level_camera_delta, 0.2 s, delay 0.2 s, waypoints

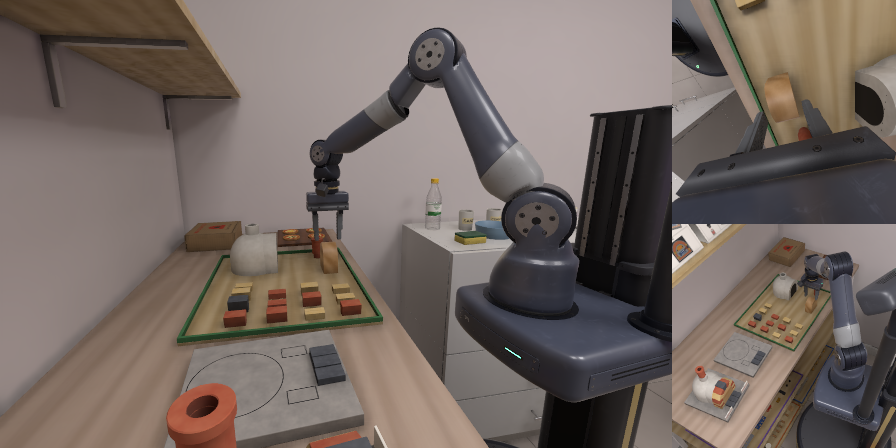R -26 229 872, 0 100 0, -98 0 -18, 52. Base. Camera 335, 0 22 98, 100 1 0

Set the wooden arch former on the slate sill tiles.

R500515500500500500500 B500500500
